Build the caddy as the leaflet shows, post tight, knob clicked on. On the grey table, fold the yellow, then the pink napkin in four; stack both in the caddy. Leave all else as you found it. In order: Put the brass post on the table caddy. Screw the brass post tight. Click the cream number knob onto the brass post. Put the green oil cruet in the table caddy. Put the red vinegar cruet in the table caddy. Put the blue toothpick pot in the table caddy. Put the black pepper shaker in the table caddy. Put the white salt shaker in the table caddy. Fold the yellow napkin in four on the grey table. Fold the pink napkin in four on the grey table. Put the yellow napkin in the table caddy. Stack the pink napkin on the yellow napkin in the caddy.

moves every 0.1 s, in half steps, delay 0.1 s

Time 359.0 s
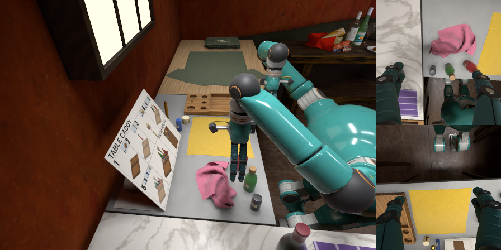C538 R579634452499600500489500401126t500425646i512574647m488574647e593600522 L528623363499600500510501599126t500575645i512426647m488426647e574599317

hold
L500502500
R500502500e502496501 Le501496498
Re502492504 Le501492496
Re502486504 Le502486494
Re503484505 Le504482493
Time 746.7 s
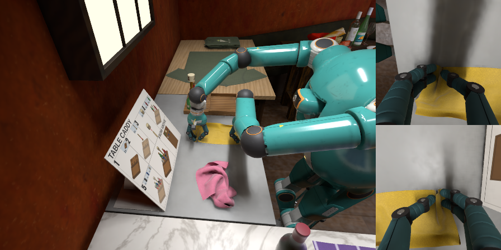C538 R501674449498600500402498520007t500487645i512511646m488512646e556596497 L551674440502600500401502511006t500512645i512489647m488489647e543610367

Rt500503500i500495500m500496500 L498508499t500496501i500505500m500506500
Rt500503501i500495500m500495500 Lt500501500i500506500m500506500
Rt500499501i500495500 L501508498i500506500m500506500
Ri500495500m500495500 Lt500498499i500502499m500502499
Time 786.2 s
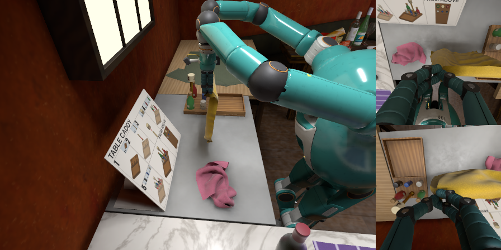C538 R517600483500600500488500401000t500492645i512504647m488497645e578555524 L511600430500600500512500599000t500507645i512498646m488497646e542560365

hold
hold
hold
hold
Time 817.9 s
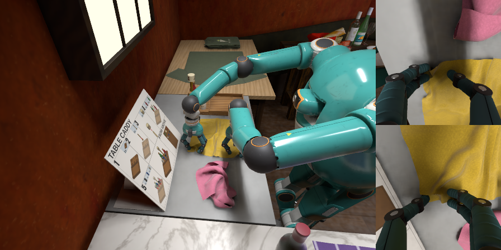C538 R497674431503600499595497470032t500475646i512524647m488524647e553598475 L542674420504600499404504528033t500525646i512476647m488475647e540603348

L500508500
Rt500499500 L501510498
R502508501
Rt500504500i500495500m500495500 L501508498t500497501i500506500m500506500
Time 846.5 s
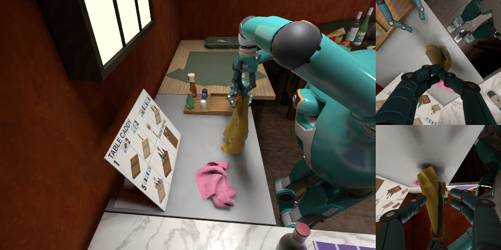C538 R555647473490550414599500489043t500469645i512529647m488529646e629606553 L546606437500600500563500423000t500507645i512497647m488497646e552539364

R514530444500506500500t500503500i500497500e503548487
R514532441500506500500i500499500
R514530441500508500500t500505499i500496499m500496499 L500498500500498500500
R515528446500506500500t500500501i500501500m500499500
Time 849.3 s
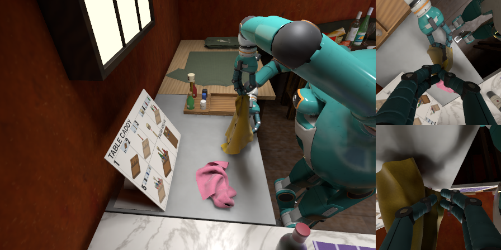C538 R560659439483550415598500481003t500490646i512511647m488509647e620626544 L546606437500600500564500423000t500507645i512497647m488497646e552539364

Rt500506500i500494500m500494500
Ri500495500m500495500
Rt500504500i500495500m500494499
Rt500505498i500497499m500495498
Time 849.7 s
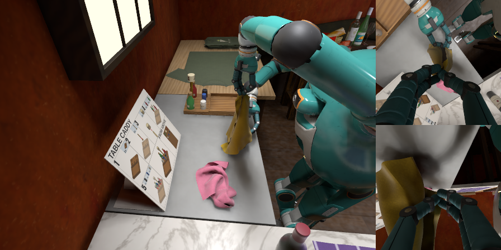C538 R560659439483550415598500481000t500495646i512505647m488505648e620626544 L546606437500600500564500423000t500507645i512497647m488497646e552539364

Rt500511494i500492496m500490495
Rt500516491i500488494m500486493
Rt500517491i500487494m500485493
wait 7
R499496504503500500500e492486506 L500500500500494500500
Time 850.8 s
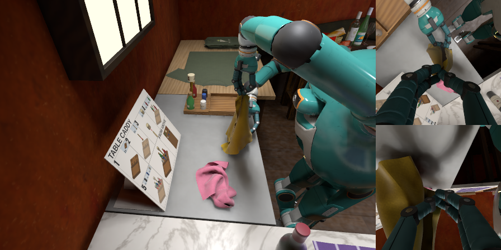C538 R560659439483550415598500481000t500497646i512502646m488503647e620626544 L546606437500600500564500423000t500507645i512497647m488497646e552539364

R498492511506498500500 L497500500500486500500
R497486519508498499500 L496500499500476500500e509486505
R496482523510498498500 L496498499499468502500
R493480526510498498500 L496498499499464502500
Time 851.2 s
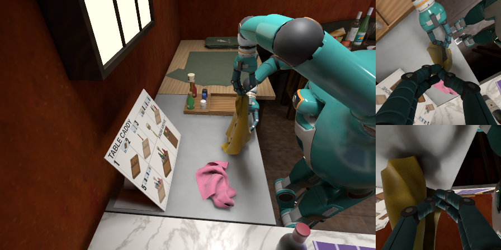C538 R559657443485555418598500482000t500497646i512502646m488503647e618621547 L545606437500600500576500435000t500507645i512497647m488497646e553537364

R492478528510498498500 L493498499500462500500
R494480529511500496500 L493500499500462500500
R495480527513500498500 L493500499500462500500
R495480527511498499500 L496500499500464500500
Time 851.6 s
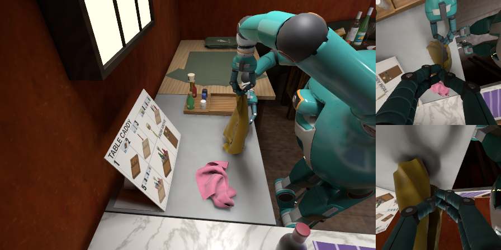C538 R558653448486561422598500482000t500497646i512502646m488503647e617615549 L544606437499600500590500456000t500507645i512497647m488497646e554536364

R495480527511498499500 L494500498500464500500
R494480529513498498500 L493500499500462500500
R492480528511498496500 L493500499500462500500
R492482525511498496500 L496504499498462499500e509490505
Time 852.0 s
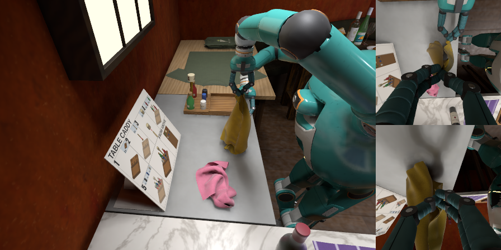C538 R557649455488568427599500483000t500497646i512502646m488503647e616608550 L543606437500600500598500482000t500507645i512497647m488498646e555535365

R492484525513498498500 L494506498500462500500
R492490522513498498500 L494512498500464500500
R491496519514496496500 L493522496500464500500
R489496519517496496500 L493522496500462500500
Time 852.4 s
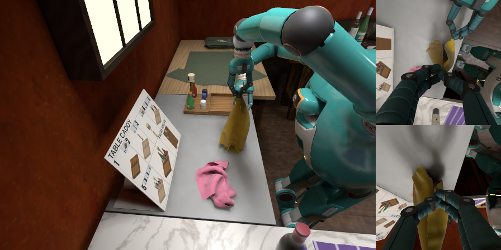C538 R555646460491575435599499485000t500497646i512502646m488503647e614602551 L541609436500600500599500514000t500507645i512497647m488498646e556533365

R489496519517498496500 L493520496500462500500
R490496518517498496500 L494522495500464500500e502496507
R489496519517496496500 L494520495500464500500e505496507
R487496518514498496500 L493520496500462500500e506494508
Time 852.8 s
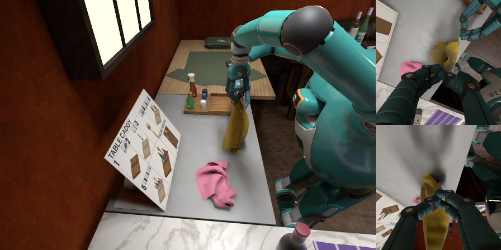C538 R553645464494582443599498487000t500497646i512502646m488503647e610600550 L540613435500600500593500538000t500507645i512497647m488498646e556533366

R488496516514498496500 L493524496500462500500e500500506
R490494518517496496500 L493520496499464502500e502500507
R490496518517496496500 L494522495499464502500e500500506
R490498518515498495500 L493522496500462500500e500500506
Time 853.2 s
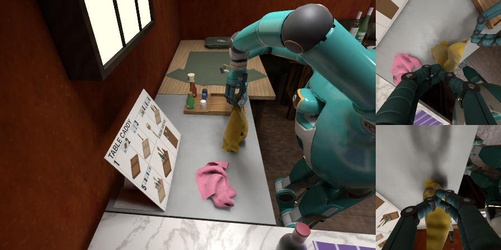C538 R550645468498588453599496489000t500497646i512502646m488503647e605598549 L538618434500600499578500562000t500507645i512497647m488498646e557532367

R487496518517498496500 L493520496500462500500e503496508
R486502517517498496500 L490528496500464500500
R480508517518496494500 L484534497500466500500
R468524515520496489500 L473550498500468500500
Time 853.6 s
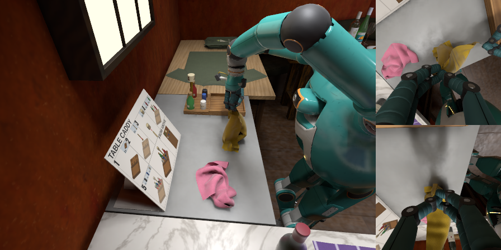C538 R548645473502593464599494490000t500500645i512503647m488497645e600597546 L537623434500600500558500581000t500507645i512497647m488498645e557533369

R455540509523496486500 L460570497500472500500
R445552508526496483500 L449584498500474500500
R441560507527496481500t500495501i500501500m500507502 L444588497502476501500e472556526
R442560506526496483500 L446588498502478501500
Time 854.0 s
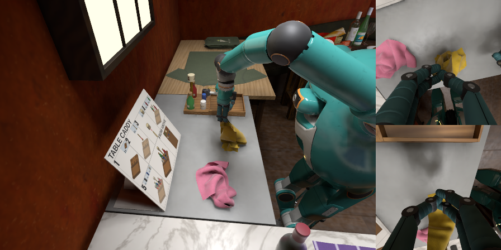C538 R538654475514597481598484491000t500499645i512503647m488497645e587601538 L527639433501600499540500592000t500507645i512497647m488499645e552541373

R446556504524498484500 L450582499500480503500
R455546503519498487500 L459566499500484503500
R466540502511498491500m500506502 L469552499
R473534503504500495500t500496500m500507502 L476542500500496500500
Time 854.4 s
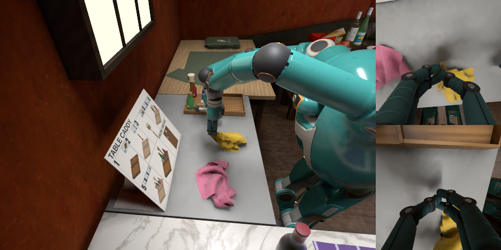C538 R527665477526596496596474490000t500498645i512505647m488498645e573606524 L518655433500600500527500596000t500506644i512497647m488499645e547554378

R476532503501500496500 L477538502
R477528502500500494500i500498499 L477534502
R480526501t500498500i500497499m500506502 L480532501
R489516501i500497499 L489520501
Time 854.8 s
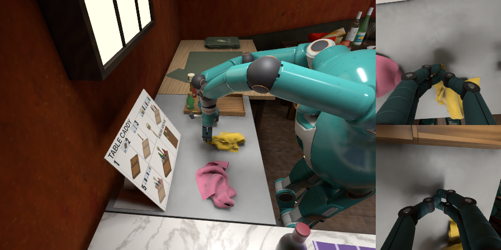C538 R522672478531595497595469490000t500497643i512504647m488498644e569609518 L513663433500600500526500597000t500506644i512497647m488499645e545563380

R496504499500500500500
R500500500t500498500m500507502
R500500500t500497500m500508503
hold
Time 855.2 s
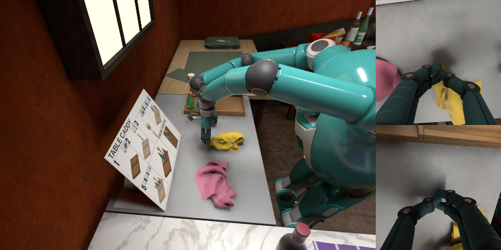C538 R521673478531595497595469490000t500497643i512504646m488498643e568609516 L512665433500600500526500597000t500506644i512497647m488499645e544565380

Rt500497501
R500498500t500496501i500499499m500509503
R504490498501502508500t500492502i500503500m500513504
R508480497501504517500t500484502i500510501m500521505
R514468496505508525500t500479502i500514501m500525505
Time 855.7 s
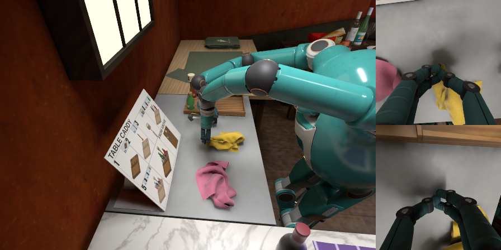C538 R522672477527596497596473489000t500494642i512505646m488501644e569609517 L512665433500600500526500597000t500506644i512497647m488499645e544565380

R518460494507510532500t500490501i500507500m500512502
R525452490505514531500t500491501i500511500m500511500
R530444481503520527500t500489501i500514500m500512500
R539432467503528515500m500510499e509468521
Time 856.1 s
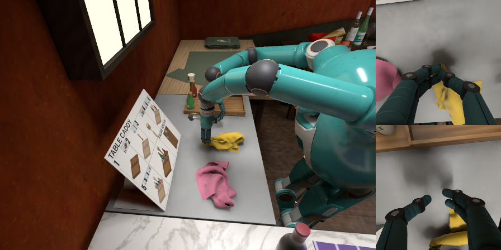C538 R526662475504600500598496479026t500476645i512518647m488522648e576605527 L512665433500600500526500597000t500506644i512497647m488499645e544565380

R547426458502532504500t500495500
R541436462501530498500
R529454472500522497500m500500499
R516476485498512499500t500501500m500499500
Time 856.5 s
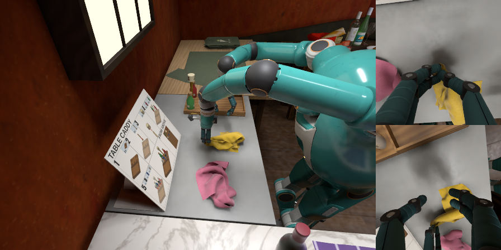C538 R534648467499600501591501459043t500469645i512528647m488530647e576599529 L512665433500600500526500597000t500506644i512497647m488499645e544565380

hold
hold
hold
Rt500501500m500499500 L505482494
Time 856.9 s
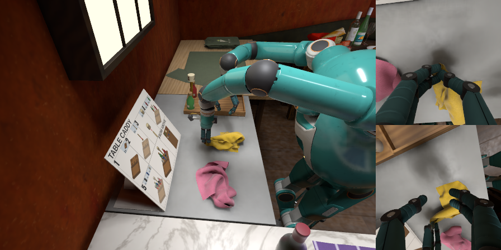C538 R535646466499600500590500456041t500470645i512528647m488529647e576598529 L512665433500600500526500597000t500506644i512497647m488499645e544565380

L510462488
L510450485e510452482
L514448483
L514446483
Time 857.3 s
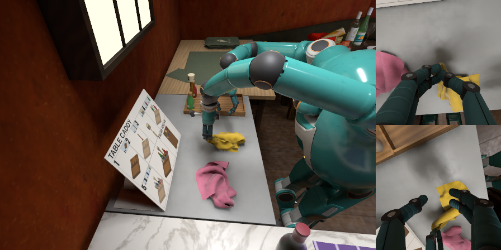C538 R535646466500600500590500456040t500471645i512528647m488528647e576598529 L514657430500600500526500597000t500506644i512497647m488499645e545559378

L514448483
L513452485
L510458488
L507474492
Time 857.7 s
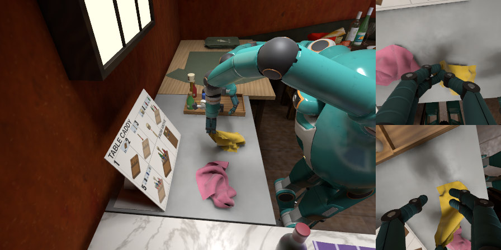C538 R535646466500600500590500456040t500471645i512528647m488528647e576598529 L517646427500600500526500597000t500506644i512497647m488499645e547549372

hold
hold
hold
hold
R500502497500506500500t500502500i500498500m500498500 L503516497
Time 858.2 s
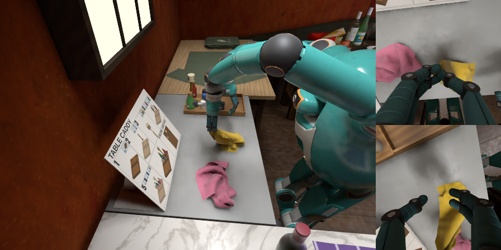C538 R535646466500600500590500456040t500471645i512528647m488528647e576598529 L517644426500600500526500597000t500506644i512497647m488499645e548547371

R500506494501514498500t500506499i500494499m500495499 L505532494
R499512492501524498500t500502500i500497500m500498500 L508540491
R499514492500530500500t500499500i500501500m500501500 L506540490
R499516492500534500500 L507540492
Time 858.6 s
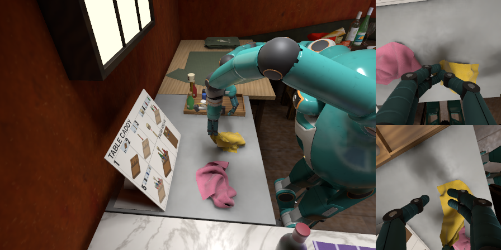C538 R535648465500600500585500447033t500474645i512524646m488525646e575599528 L518649425500600500526500597000t500506644i512497647m488499645e547549371

R499518489500536500500m500501500 L507536492e496512507
R499518489500536500500 L504520495
R501518490500536500500
R499516489500536500500 L500500500
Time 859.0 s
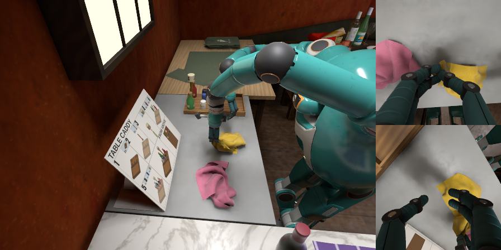C538 R535651463500600500568500427037t500472645i512527647m488527646e574602526 L519656424500600500526500597000t500506644i512497647m488499645e546552372

R499516489500536500500
R499516489500536500500
R499518489500534500500
R499518489500534500500
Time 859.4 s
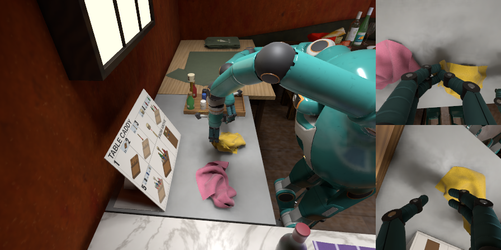C538 R535655460500600500543500410038t500472645i512527647m488527646e573606524 L519656424500600500526500597000t500506644i512497647m488499645e546552372

R499518489500536500500
R499516489500536500500
R499516489500536500500
R499516492500534500500
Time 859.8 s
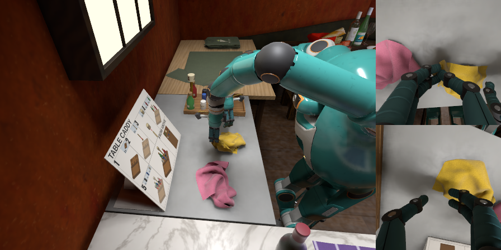C538 R535659458500600500520500402038t500472645i512527647m488527646e573608522 L519656424500600500526500597000t500506644i512497647m488499645e546552372

R499516492500532500500
R499512492500526500500
R500508494500518500500
R500504497500510500500
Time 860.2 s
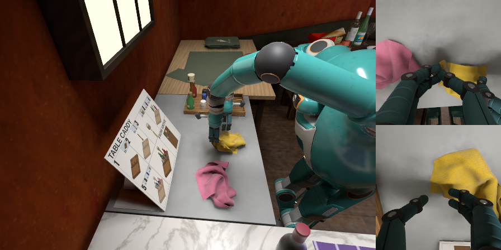C538 R535662456500600500497500400038t500472645i512527647m488527646e572611520 L519656424500600500526500597000t500506644i512497647m488499645e546552372

hold
hold
R500508500500492500500t500503500i500496500m500496500
R501520498500486500500t500502500i500498500m500498500
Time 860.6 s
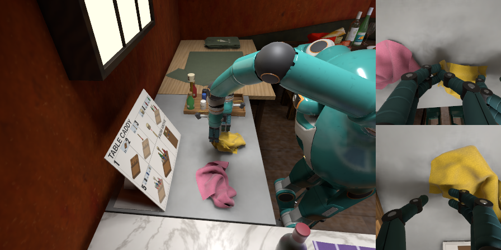C538 R535663456500600500492500400038t500472645i512527647m488527646e572612520 L519656424500600500526500597000t500506644i512497647m488499645e546552372

R503532497497482500500t500507499i500494499m500495499
R503538497497482500500t500501500i500499500m500499500
R501542498497488500500t500506499i500495499m500495499
R501538498t500498501i500501501m500501501
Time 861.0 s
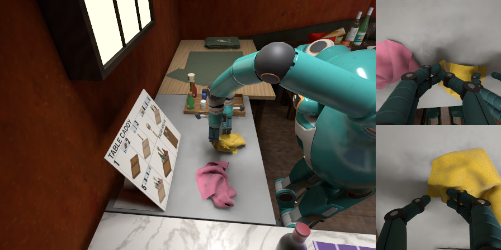C538 R535670455500600499506499400029t500477645i512523646m488523646e574615520 L519656424500600500526500597000t500506644i512497647m488499645e546552372

R500526500t500504499i500497499m500497499
R500508500t500498501i500502501m500501501
R500500500
hold
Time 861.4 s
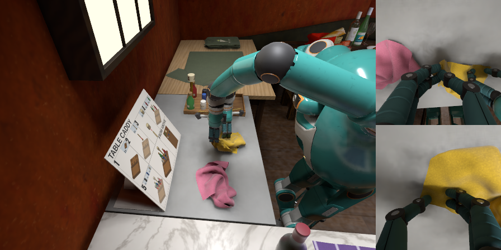C538 R535674455500600498507498400026t500478645i512521646m488521646e574617520 L519656424500600500526500597000t500506644i512497647m488499645e546552372

Ri500501500
hold
R500502500
R500504500
R500506500
R500506500
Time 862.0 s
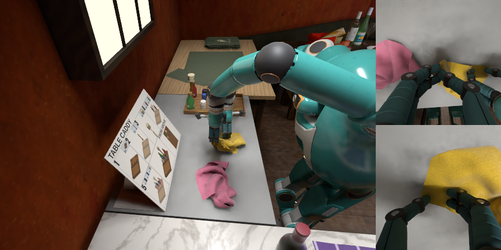C538 R535674455500600498506498400029t500476645i512523647m488523647e575617520 L519656424500600500526500597000t500506644i512497647m488499645e546552372

Rm500501500
R500508500t500502500i500498500m500498500
R501508498t500505500i500495500m500495500
R501506496
R501506496t500504500i500495500m500496500
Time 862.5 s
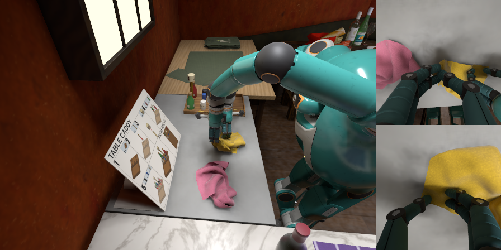C538 R535674455500600498506498400023t500480645i512520646m488519646e575617520 L519656424500600500526500597000t500506644i512497647m488499645e546552372

R501506496t500504500i500496500m500496500
R501506496t500504500i500496500m500496500
R501506496t500504501i500496501
R502506494t500504501i500496501m500497501
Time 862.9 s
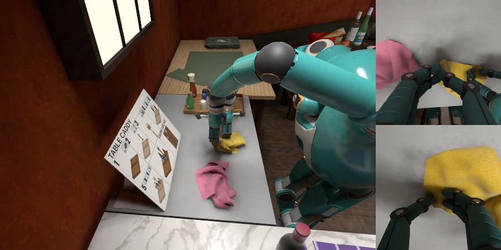C538 R535675454500600498507498400013t500485645i512515646m488514646e574618519 L519656424500600500526500597000t500506644i512497647m488499645e546552372

R501506493t500504500i500496500m500497501
R501506493t500505500i500495500m500496501
R501506496t500505500i500495500m500496500
R501506498t500504500m500496500
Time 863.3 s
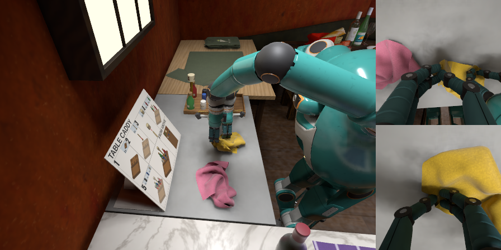C538 R535674452500600498506498400002t500490645i512509646m488509646e573618518 L519656424500600500526500597000t500506644i512497647m488499645e546552372

Rt500505500i500496500
R500506500t500505500i500496500m500497501
Rt500503500i500495500m500496501
Rt500500499i500495500m500495500
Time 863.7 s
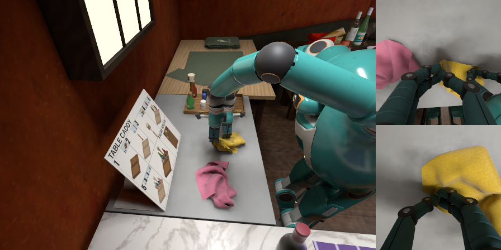C538 R535674452500600498506498400000t500493646i512506647m488507647e573618518 L519656424500600500526500597000t500506644i512497647m488499645e546552372

Ri500494500m500499500
R502508501501500498500t500509497i500496498m500496498
R500506503t500515494i500493496m500492496
Rt500520491i500489494m500488495
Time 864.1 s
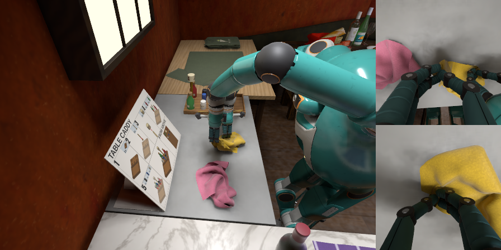C538 R535674452500600498507498400000t500492646i512504647m488505647e573618517 L519656424500600500526500597000t500506644i512497647m488499645e546552372

R502506501t500518491m500488494
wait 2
R493490508
R484476515
R476464519
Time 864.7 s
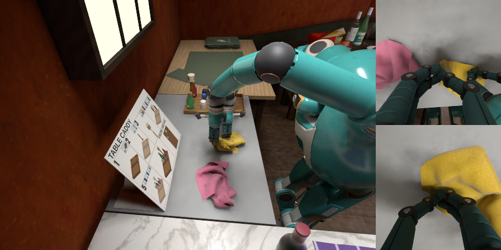C538 R535674452500600498507498400000t500494646i512504647m488506646e573617518 L519656424500600500526500597000t500506644i512497647m488499645e546552372

R476462519
R477462517
R481468516
R489482509
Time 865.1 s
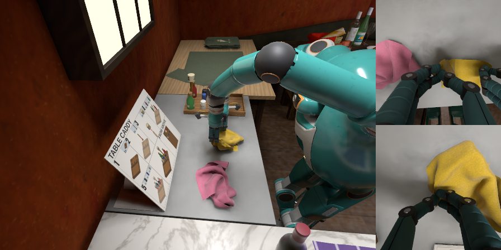C538 R529665457500600498506498400000t500494646i512504647m488506646e572611519 L519656424500600500526500597000t500506644i512497647m488499645e546552372

hold
R500500500
hold
R500500500
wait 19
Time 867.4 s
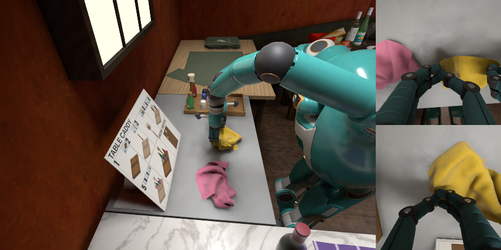C538 R528663458501600498506498400000t500495646i512504647m488506646e571611519 L519656424500600500526500597000t500506644i512497647m488499645e546552372

hold
hold
hold
hold
hold
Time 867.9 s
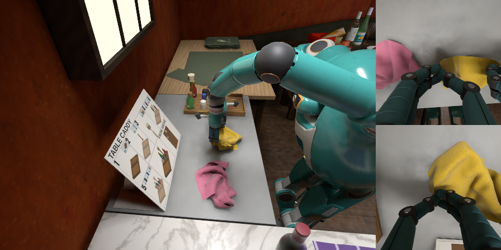C538 R528663458501600498506498400000t500495646i512504647m488506646e571611519 L519656424500600500526500597000t500506644i512497647m488499645e546552372

hold
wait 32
R498480506496500502500 L497488500506500500500
R495458515492500503500 L495474503510500498500
R492432522489500504500 L490456505514500496500
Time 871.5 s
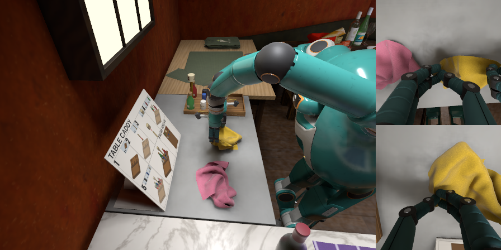C538 R528662458500600497506497400000t500495646i512504647m488505646e572610520 L519656424500600501526499597000t500506644i512497647m488499645e546551371

R489414528487502502500 L490442505515500497500
R485400529490502502500 L488424508513500498500
R485396529 L488410511
R484396528501502498500e492428506 L490402512500500500500e521460497
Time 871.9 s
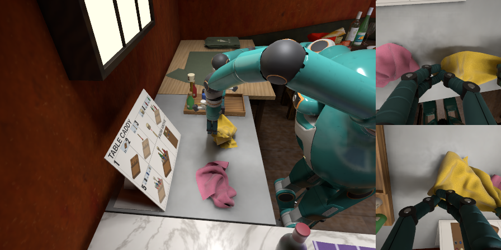C538 R526644463497599489506489401000t500495646i512504647m488505646e574602526 L517643425502599511526489596000t500506644i512497647m488499645e547547363

R484396528504502498500e492414503 L490396515497500500500e525456508
R482396530504502498500e496404502 L488396516496500502500
R479400530504502498500e501402498 L489400519496500502500
R477404533504502498500e504408493 L486404522496500502500
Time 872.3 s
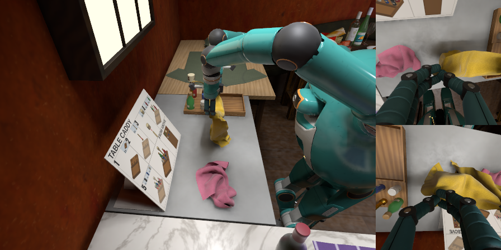C538 R522621470498600491504491401000t500495646i512504647m488505646e573585527 L515621428502599510526490596000t500506644i512497647m488499645e552539363

R476412534504502498500e504424490 L486412525496500499500
R478432531e502442489 L489432522497500500500
R483452522501502498500e505456491 L491454516497500500500
R491472511 L495472509
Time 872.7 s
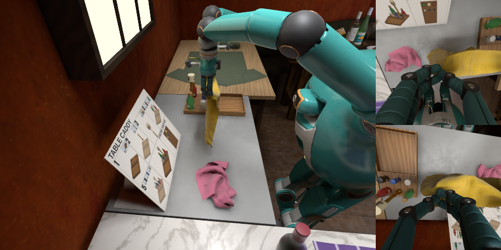C538 R518603477499600493503493400000t500495646i512504647m488505646e573568525 L512603433501600507526492596000t500506644i512497647m488499645e555535369

hold
R500502500 L498502499
hold
hold
